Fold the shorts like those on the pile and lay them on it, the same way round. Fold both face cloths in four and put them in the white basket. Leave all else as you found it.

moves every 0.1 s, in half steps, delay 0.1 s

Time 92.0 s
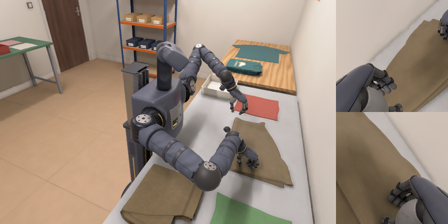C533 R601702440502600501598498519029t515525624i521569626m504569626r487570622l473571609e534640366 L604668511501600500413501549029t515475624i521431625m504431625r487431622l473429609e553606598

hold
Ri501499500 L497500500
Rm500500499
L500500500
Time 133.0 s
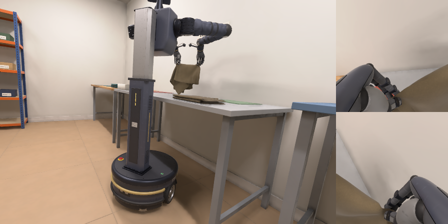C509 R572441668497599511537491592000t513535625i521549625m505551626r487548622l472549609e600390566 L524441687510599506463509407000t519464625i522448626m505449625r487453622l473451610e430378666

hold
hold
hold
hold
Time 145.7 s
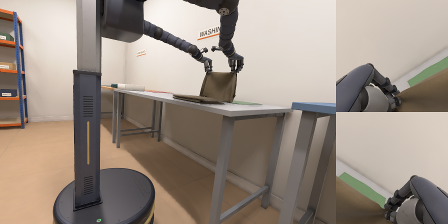C509 R606471516530591529575459552000t513536625i521550626m505552626r487548622l472549609e550418414 L576471560538591517425541448000t518463625i522448626m505449625r487453622l473451610e470406569

R456522469503500497500e493520457 L456522469
R450524466503500497500e492518455 L450524466500500498500
R449522464 L448522466503500497500
R449522464502500499500 L449522464e488510509
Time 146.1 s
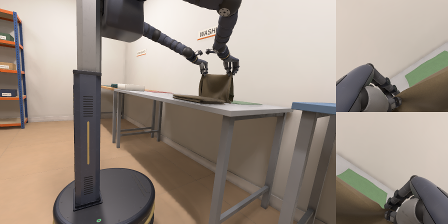C509 R596476509531590530574457551000t513536625i521550626m505552626r487548622l472549609e548423404 L566476553540590518426543449000t518463625i522448626m505449625r487453622l473451610e467409572

R450520466503500497500 L450522466502500499500e493512504
R453522471 L456520469503500497500e490514506
R473514482500500498500 L472512481500500498500
R491504494
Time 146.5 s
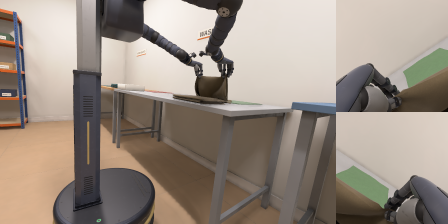C509 R586481503533589532573455551000t513536625i521550626m505552626r487548622l472549609e545427397 L556481546542589520427546450000t518463625i522448626m505449625r487453622l473451610e465412573

hold
hold
R500500500 L500500498
hold
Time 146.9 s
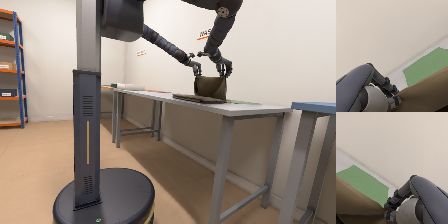C509 R586481502534589532573454551000t513536625i521550626m505552626r487548622l472549609e545427397 L556481546541589520427545449000t518463625i522448626m505449625r487453622l473451610e465412573

hold
hold
hold
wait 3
R482510488 L482510488500500498500
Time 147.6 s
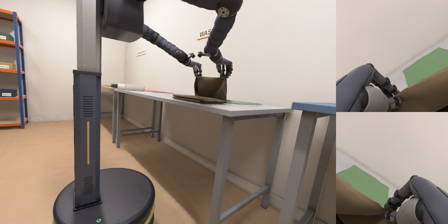C509 R586481502534589532573454551000t513536625i521550626m505552626r487548622l472549609e545427397 L556481546541589520427545449000t518463625i522448626m505449625r487453622l473451610e465412573

R465520475502500499500 L464520477503500497500
R458526470503500497500 L457524472503500497500e496518499
R459524472503500495500 L459524472503500497500
R461526475 L461526473503500497500
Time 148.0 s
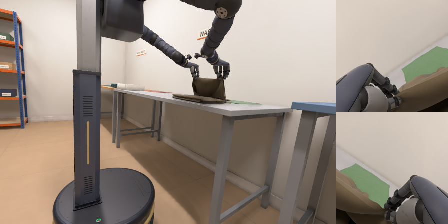C509 R579485498535588533572452550000t513536625i521550626m505552626r487548622l472549609e542431391 L549485541543588521428548450000t518463625i522448626m505449625r487453622l473451610e464416573

R463526473503500497500e487514478 L461526475503500497500
R463526475503500497500 L463526475503500497500
R463526475503500497500 L463526475503500497500e500528490
R461526473503500497500 L461526473503500497500e503526488
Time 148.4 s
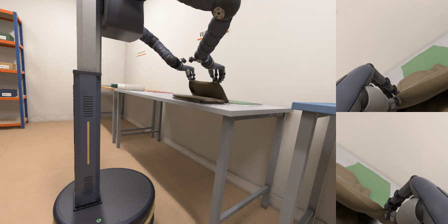C509 R571491492537586535571449549000t513536625i521550626m505552626r487548622l472549609e539435386 L541491536546586523429551451000t518463625i522448626m505449625r487453622l473451610e464422571

R463526473503500495500 L461526473503500495500e501528488
R461528475503500495500 L461526473e499532485
R461528473 L461528475503500497500e499532485
R461528473503500497500 L461530475503500495500
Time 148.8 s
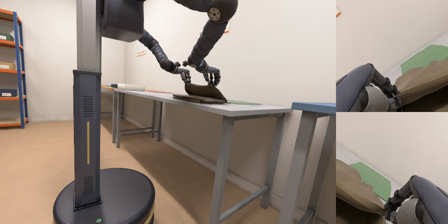C509 R563497486540584537569446548000t513536625i521550626m505552626r487548622l472549609e535439382 L533497530548584525430554452000t518463625i522448626m505449625r487453622l473451610e464429569

R461528475503500495500 L461528473503500495500e489546485
R461530475503500495500 L461528473503500495500e478554487
R465528475503500495500 L465526475503500495500e475554486
R477516484503500497500 L476518486e482534490
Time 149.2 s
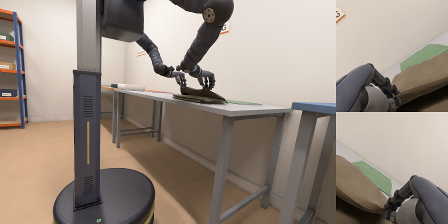C509 R555503481543582539567442547000t513536625i521550626m505552626r487548622l472549609e531443379 L525503524552581527433558454000t518463625i522448626m505449625r487453622l473451610e460439566

L491506494e493512496
hold
R500502500
hold
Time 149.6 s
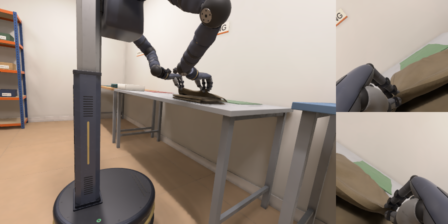C509 R553504480544581539567441546000t513536625i521550626m505552626r487548622l472549609e530443379 L523504523552581527433559454000t518463625i522448626m505449625r487453622l473451610e459441565

hold
R511476507497500503500 L508476508497500503500
R521454515494500509500 L521454515494500509500
R527444518491500510500 L527444518493500511500e504452528
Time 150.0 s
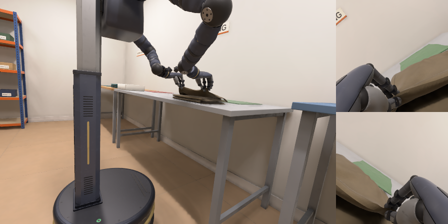C509 R555500481542583538568444547000t513536625i521550626m505552626r487548622l472549609e532441379 L525500525550583525432556453000t518463625i522448626m505449625r487453622l473451610e459437568

R525444518491500510500 L525444518493500511500e504450526
R525442518493500511500 L523442516493500511500e502450525
R523440516493500511500e527458508 L523442518493500511500e497452524
R523440516491500510500e524456510 L523440516491500510500e497452522
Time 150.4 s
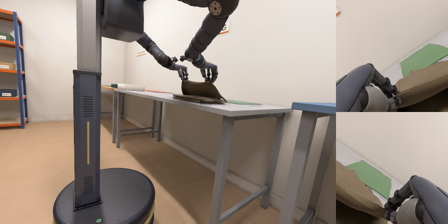C509 R560488485535588533573453550000t513536625i521550626m505552626r487548622l472549609e537433380 L530488528543588521427547450000t518463625i522448626m505449625r487453622l473451610e459427573

R523440516491500510500e522458511 L523440516491500510500e497452520
R523438516493500511500e522460511 L523438516493500511500e496450518
R524438514493500511500e520458511 L521436515493500511500e496452516
R521436515493500511500 L521436515493500511500e497452514
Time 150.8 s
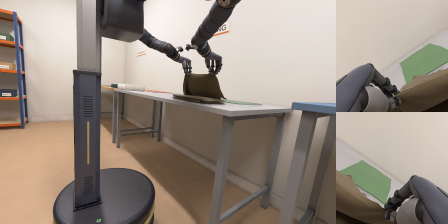C509 R565475488527592528576462553000t513536625i521550626m505552626r487548622l472549609e542423382 L535475532536592516424538448000t518463625i522448626m505449625r487453622l473451610e459416577

R521434515491500510500 L521436515493500511500e497450512
R521434515491500510500 L521434515491500510500
R521434515493500511500 L521432515492500508500
R519432515494500509500 L519430515494500509500
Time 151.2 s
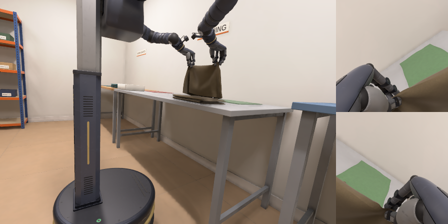C509 R570461491520595522579471555000t513536625i521550626m505552626r487548622l472549609e545415386 L540461535528595511421529446000t518463625i522448626m505449625r487453622l473451610e458406579

R520430513494500509500 L520430513493500511500e499452504
R520430513493500511500 L520428513493500511500
R520430513491500510500 L518428512493500511500
R519426515492500508500 L517428514493500511500
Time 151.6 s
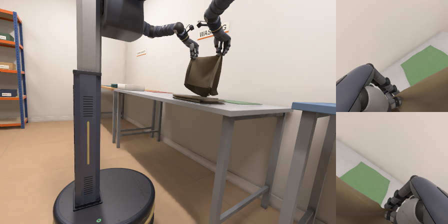C509 R574446494512598517580480556000t513536625i521550625m505552626r487548622l472549609e548406390 L544446537520598506419520445000t518463625i522448626m505449625r487453622l473451610e458397580

R519426515494500509500e510456527 L519426515494500509500e501456496
R518426512493502511500 L519422515494500509500e501456494
R516430510494500509500 L516426512494500509500e504460491
R509454506497500505500 L509454506
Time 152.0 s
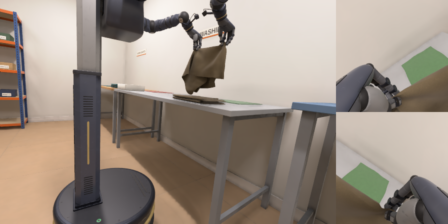C509 R578430497505599513582488557000t513536625i521550625m505552626r487548622l472549609e550397396 L548430540513599501418511444000t518463625i522448626m505449625r487453622l473451610e458388578

L504484501498500501500
R500498500
hold
hold
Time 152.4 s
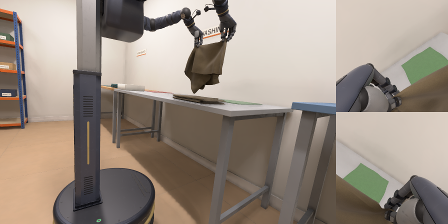C509 R578428497504599512582489556000t513536625i521550625m505552626r487548622l472549609e550396397 L548428541512599500418510444000t518463625i522448626m505449625r487453622l473451610e458387578

hold
hold
L498498500
hold
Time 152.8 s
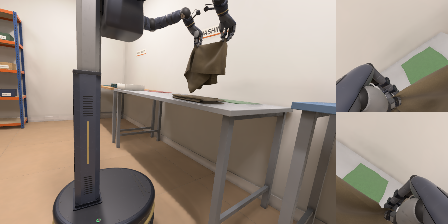C509 R578428497505599512582489556000t513536625i521550625m505552626r487548622l472549609e550396397 L548429540513599500418510444000t518463625i522448626m505449625r487453622l473451610e458387578

hold
hold
hold
hold
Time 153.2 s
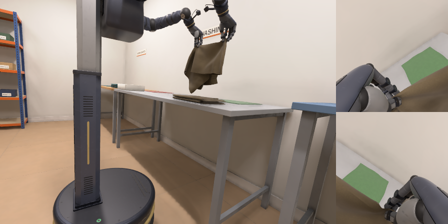C509 R578428497505599512582489556000t513536625i521550625m505552626r487548622l472549609e550396397 L548429541513599500418510444000t518463625i522448626m505449625r487453622l473451610e458387578

hold
B501500500
B509500500
B524500500
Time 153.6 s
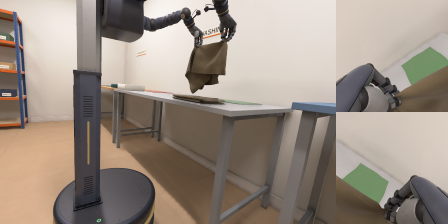C509 R579428497505599512582489556000t513536625i521550625m505552626r487548622l472549609e551396398 L549428541513599500418511444000t518463625i522448626m505449625r487453622l473451610e460387579

B538500500
R513508507498500501500 B547500500
B551500499
B549500499
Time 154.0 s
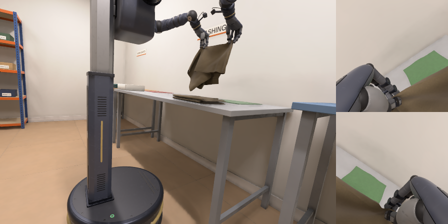C509 R596429507504599511582490556000t513536625i521550625m505552626r487548622l472549609e567396407 L566429551512599500418510444000t518463625i522448626m505449625r487453622l473451610e476387588

B541500500
B529500500
B515500500
R491494496 B504500504
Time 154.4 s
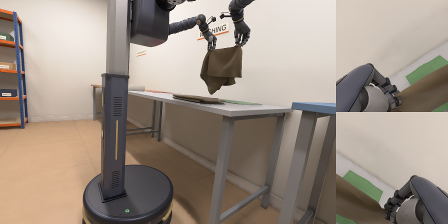C509 R608429514504599511582490556000t513536625i521550625m505552626r487548622l472549609e579396414 L578429558512599500418510444000t518463625i522448626m505449625r487453622l473451610e488387595

B499500512
B499500523
R497500503 L497498503 B500500534
B500500544
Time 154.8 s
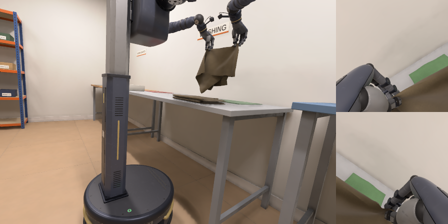C509 R604428522504599512578489561000t513536625i521550625m505552626r487548622l472549609e582396422 L571428564513599501422510439000t518463625i522448626m505449625r487453622l473451610e480387596

R501502506 B500500553
R497498503 L495498503 B500500560
B500500566
B500500571
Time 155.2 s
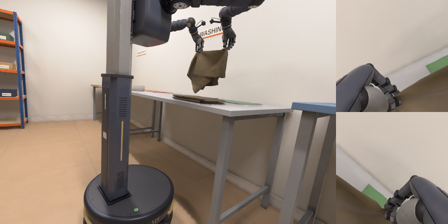C509 R592428549502599512566490574000t513536625i521550625m505552626r487548622l472549609e588396445 L553429584512599503434510426000t518463625i522448626m505449625r487453622l473451610e457387599

R498498500 B500500576
R500500500500498500500 B500500579
B500500580
B500500580
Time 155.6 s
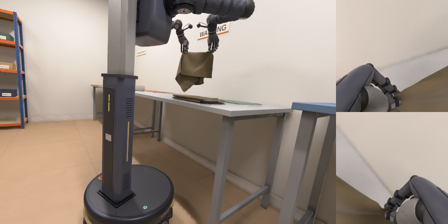C509 R570429579499599512546490588000t513536625i521550625m505552626r487548622l472549609e590396477 L523429604511599505453510413000t518463625i522448626m505449625r487453622l473451610e426387596

R497496497 B500500579
B500500576
B500500571
B500500565
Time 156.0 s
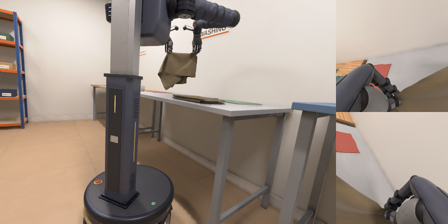C509 R542428602496599512525490596000t514536625i521550625m505552626r487548622l472549609e585396508 L491429616510599508474510404000t518463625i522448626m505449625r487453622l473451610e398387586

R502500499 B500500559
B500500551
B500500542
R503498497 L503498497 B500500532
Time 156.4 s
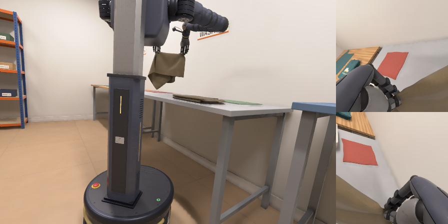C509 R520428615494599511510490599000t514536625i521550625m505552626r487548622l472549609e577396528 L467429620508599509489510401000t518463625i522448626m505449625r487453622l473451610e380387576

B500500522
B500500512
R505500497 L504498499
hold
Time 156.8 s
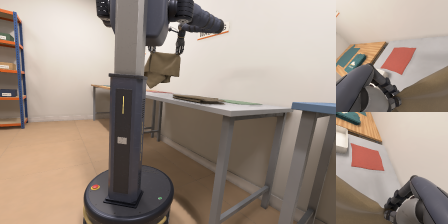C509 R514428617494599511505490599000t514536625i521550626m505552626r487548622l472549609e575396533 L461429620508599510494510401000t518463625i522448626m505449625r487453622l473451610e376387573

hold
R500498500500502500500
R498498500
hold
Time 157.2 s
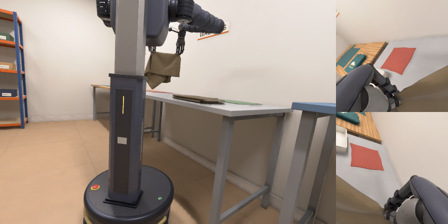C509 R514428617494599511506490599000t514536625i521550626m505552626r487548622l472549609e575396533 L461429620508599510494510401000t518463625i522448626m505449625r487453622l473451610e376387573

hold
hold
hold
hold
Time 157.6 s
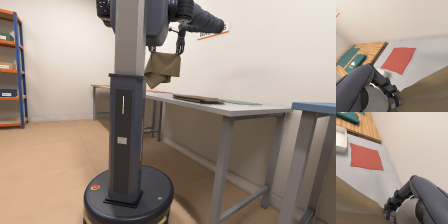C509 R514428617494599511506490599000t514536625i521550626m505552626r487547622l472549609e575396533 L461429620508599510494510401000t518463625i522448626m505449625r487453622l473451610e376387573

hold
hold
hold
hold
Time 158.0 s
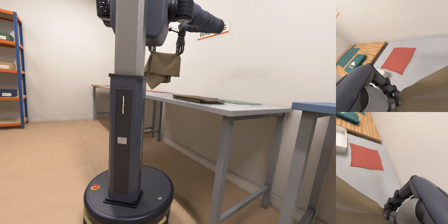C509 R514428617494599511506490599000t514536625i521550626m505552626r487548622l472549609e575396533 L461429620508599510494510401000t518463625i522448626m505449625r487453622l473451610e376387573

hold
hold
hold
hold
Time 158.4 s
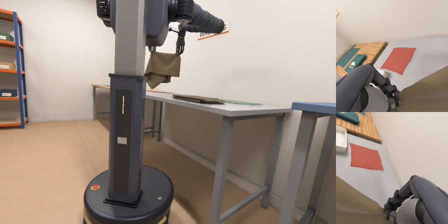C509 R514428617494599511506490599000t514536625i521550626m505552626r487547622l472549609e575396533 L461429620508599510494510401000t518463625i522448626m505449625r487453622l473451610e376387573

hold
hold
hold
hold
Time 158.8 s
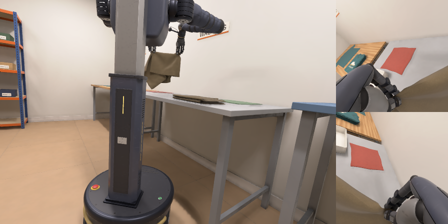C509 R514428617494599511506490599000t514536625i521550626m505552626r487547622l472549609e575396533 L461429620508599510494510401000t518463625i522448626m505449625r487453622l473451610e376387573

hold
hold
hold
hold
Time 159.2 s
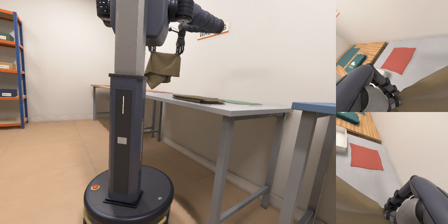C509 R514428617494599511506490599000t514536625i521550626m505552626r487548622l472549609e575396533 L461429620508599510494510401000t518463625i522448626m505449625r487453622l473451610e376387573

hold
hold
hold
hold
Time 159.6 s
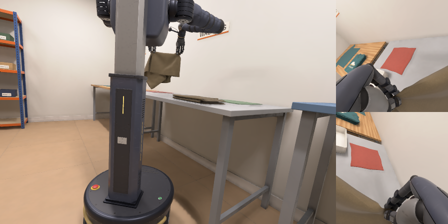C509 R514428617494599511506490599000t514536625i521550626m505552626r487548622l472549609e575396533 L461429620508599510494510401000t518463625i522448626m505449625r487453622l473451610e376387573

hold
hold
hold
hold
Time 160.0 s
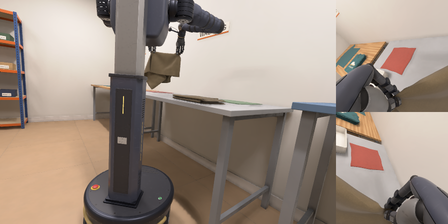C509 R514428617494599511506490599000t514536625i521550626m505552626r487547622l472549609e575396533 L461429620508599510494510401000t518463625i522448626m505449625r487453622l473451610e376387573

hold
hold
hold
hold
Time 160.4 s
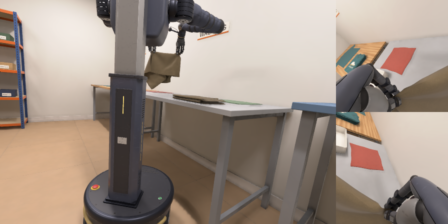C509 R514428617494599511506490599000t514536625i521550626m505552626r487548622l472549609e575396533 L461429620508599510494510401000t518463625i522448626m505449625r487453622l473451610e376387573

hold
hold
hold
hold
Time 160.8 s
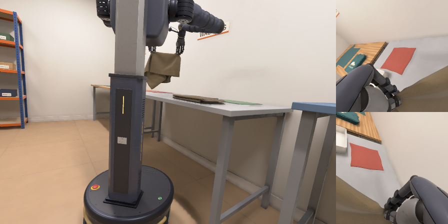C509 R514428617494599511506490599000t514536625i521550626m505552626r487548622l472549609e575396533 L461429620508599510494510401000t518463625i522448626m505449625r487453622l473451610e376387573

hold
hold
hold
hold
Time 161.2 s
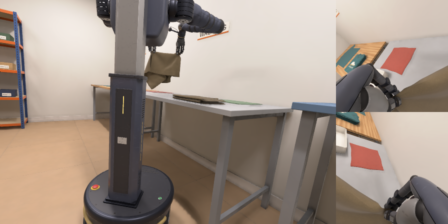C509 R514428617494599511506490599000t514536625i521550626m505552626r487548622l472549609e575396533 L461429620508599510494510401000t518463625i522448626m505449625r487453622l473451610e376387573

hold
hold
hold
hold
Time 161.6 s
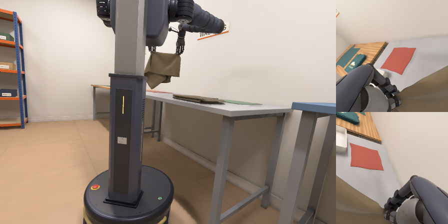C509 R514428617494599511506490599000t514536625i521550626m505552626r487548622l472549609e575396533 L461429620508599510494510401000t518463625i522448626m505449625r487453622l473451610e376387573

hold
hold
hold
hold
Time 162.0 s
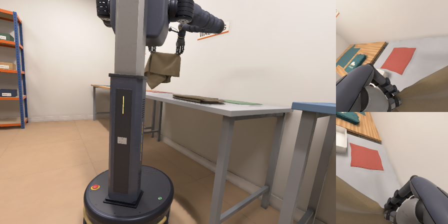C509 R514428617494599511506490599000t514536625i521550626m505552626r487548622l472549609e575396533 L461429620508599510494510401000t518463625i522448626m505449625r487453622l473451610e376387573

hold
hold
hold
hold
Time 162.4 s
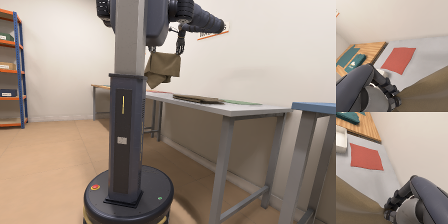C509 R514428617494599511506490599000t514536625i521550626m505552626r487548622l472549609e575396533 L461429620508599510494510401000t518463625i522448626m505449625r487453622l473451610e376387573

hold
hold
hold
hold
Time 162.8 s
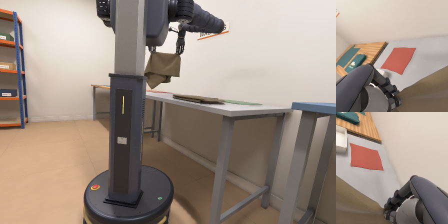C509 R514428617494599511506490599000t514536625i521550626m505552626r487547622l472549609e575396533 L461429620508599510494510401000t518463625i522448626m505449625r487453622l473451610e376387573

hold
B500500495
B500500488
B500500478
